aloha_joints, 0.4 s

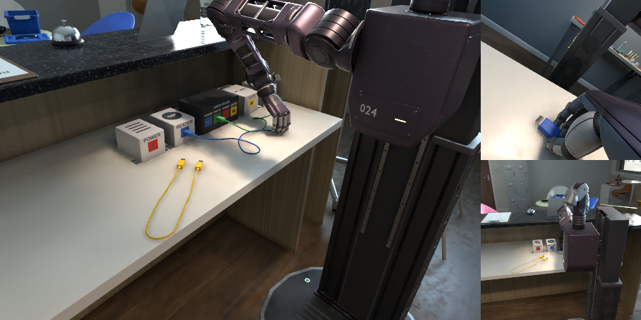R joints 146 81 82 98 39 54 -45, -113 -410 763, -10 1 -99, 12 99 0, 10, tips 14 25 105, 18 52 105, 3 44 105, -10 42 102, -23 44 92. Torso joints 602. Base. Camera 741 229 1257, -62 -59 -51, -71 71 4
[2.547, 1.407, 1.438, 1.703, 0.675, 0.948, -0.789, 0.12, 0.014, 0.025, 0.105, 0.018, 0.052, 0.105, 0.003, 0.044, 0.105, -0.010, 0.042, 0.102, -0.023, 0.044, 0.092, 0.602, 0.000, 0.000, 0.000]

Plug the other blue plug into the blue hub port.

[2.547, 1.408, 1.441, 1.702, 0.674, 0.946, -0.785, 0.00, 0.015, 0.049, 0.096, 0.017, 0.040, 0.101, 0.004, 0.036, 0.102, -0.010, 0.041, 0.102, -0.023, 0.043, 0.092, 0.602, 0.000, 0.000, 0.000]
